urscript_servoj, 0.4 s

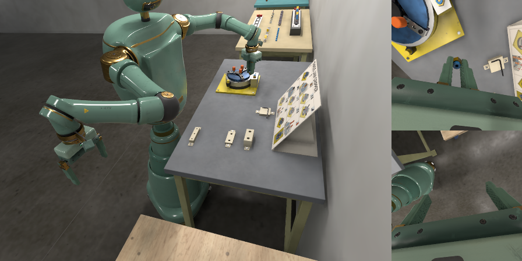R joints 83 17 77 118 38 139 -7, 162 -579 274, 0 0 -100, 0 -100 0, 110. L joints 65 74 -68 112 114 -106 130, 395 385 167, 0 0 -100, 86 -51 0, 16. Torso joints 418. Base. Camera 732 -873 805, -40 67 -63, 89 44 -10
servoj([1.4506, 0.3012, 1.3524, 2.0556, 0.6711, 2.4310, -0.1229]) # right
rq_move(0) # right
servoj([1.1320, 1.2873, -1.1883, 1.9494, 1.9952, -1.8474, 2.2609]) # left
rq_move(219) # left
set_torso([0.418])
set_base([0.000, 0.000, 0.0000])

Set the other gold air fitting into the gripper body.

servoj([1.4497, 0.3004, 1.3518, 2.0560, 0.6716, 2.4311, -0.1224]) # right
servoj([1.0572, 1.4321, -1.1938, 1.7000, 1.9750, -1.6611, 2.5187]) # left
rq_move(255) # left
set_base([0.000, 0.000, -0.0005])
